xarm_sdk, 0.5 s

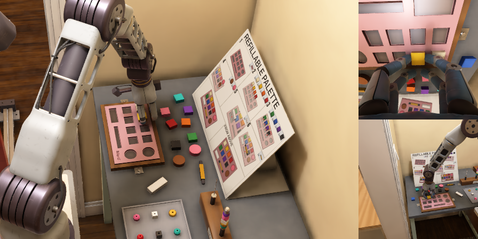R 627 455 35, 14 1 -99, 1 100 1, 25, tips 18 -21 147, 18 20 146, -18 12 145, -18 -12 145. Base. Camera 373 -773 1401, 19 65 -74, 98 -21 6
arm.set_servo_cartesian([627.1, 454.9, 35.4, 179.6, 8.0, 179.5])
arm.set_gripper_position(169)
arm.move_thumb(18.4, -20.8, 146.8)
arm.move_index(18.4, 20.4, 146.4)
arm.move_middle(-18.4, 11.8, 144.9)
arm.move_ring(-18.4, -11.5, 144.8)
base.move(0.0, 0.0, 0.0)

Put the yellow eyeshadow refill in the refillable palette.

arm.set_servo_cartesian([626.9, 454.9, 34.9, 179.6, 8.0, 179.6])
arm.set_gripper_position(227)
arm.move_thumb(18.4, -23.9, 146.3)
arm.move_index(18.4, 25.8, 147.0)
arm.move_middle(-18.4, 17.6, 145.5)
arm.move_ring(-18.4, -16.6, 145.2)
base.move(0.0, -0.1, 0.0)
